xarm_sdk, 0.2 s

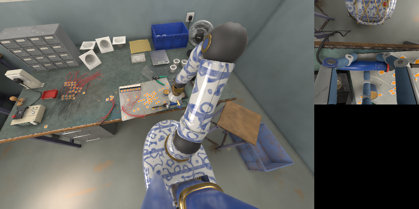R 363 -63 781, 0 5 -100, 47 88 4, 52, tips 0 -34 147, 29 18 146, -29 18 147. Base. Camera 4 137 1481, 48 -11 -87, -22 -98 0
arm.set_servo_cartesian([362.9, -62.6, 780.6, 177.6, -1.4, 151.8])
arm.set_gripper_position(312)
arm.move_thumb(0.0, -33.9, 146.7)
arm.move_index(28.7, 18.0, 146.4)
arm.move_middle(-29.4, 17.7, 147.2)
base.move(0.0, 0.0, 0.0)

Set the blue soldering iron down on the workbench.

arm.set_servo_cartesian([360.6, -63.8, 798.2, 177.5, -1.4, 151.8])
arm.set_gripper_position(309)
arm.move_thumb(0.0, -33.6, 146.7)
arm.move_index(28.3, 17.9, 146.3)
arm.move_middle(-29.0, 17.7, 147.2)
base.move(0.1, 0.1, 0.0)
